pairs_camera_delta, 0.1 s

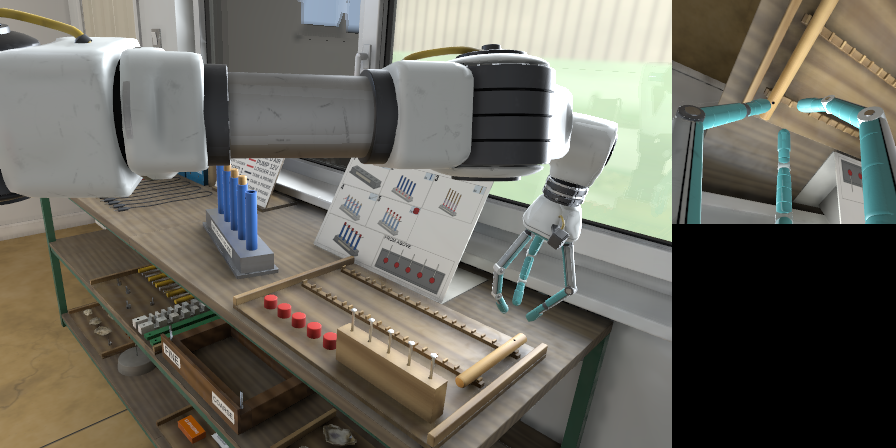R 309 141 827, -16 88 44, -65 -43 62, 35, tips 0 -24 199, 21 12 200, -21 12 200. Base. Camera 509, 4 -94 -34

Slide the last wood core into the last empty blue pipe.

position x=+16 y=+26 z=+26 rotation rx=+0.3 ry=+0.4 rz=-0.6 grip=+1 thumb thumb_x=+0 thumb_y=+0 thumb_z=+0 index index_x=+0 index_y=+1 index_z=+1 middle middle_x=+0 middle_y=+0 middle_z=+0 | base forward=+0 left=+0 turn_left=+0.0
